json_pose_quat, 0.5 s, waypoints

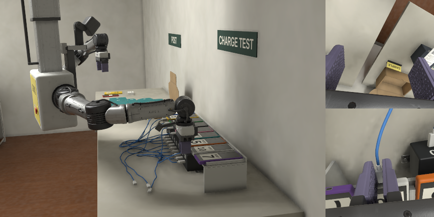R 376 -749 123, -1 0 -100, 26 97 0, 12. L 329 207 347, 0 0 -100, 0 100 0, 94. Base. Camera -261 -1971 613, 40 89 -23, 91 -42 -3
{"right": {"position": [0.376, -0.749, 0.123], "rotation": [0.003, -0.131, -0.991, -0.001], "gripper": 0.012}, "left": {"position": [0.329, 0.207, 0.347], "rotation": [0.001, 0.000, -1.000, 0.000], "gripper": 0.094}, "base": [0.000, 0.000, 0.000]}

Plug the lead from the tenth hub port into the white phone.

{"right": {"position": [0.391, -0.752, 0.124], "rotation": [-0.002, -0.131, -0.991, 0.000], "gripper": 0.000}, "left": {"position": [0.330, 0.207, 0.347], "rotation": [0.000, 0.000, -1.000, 0.000]}}
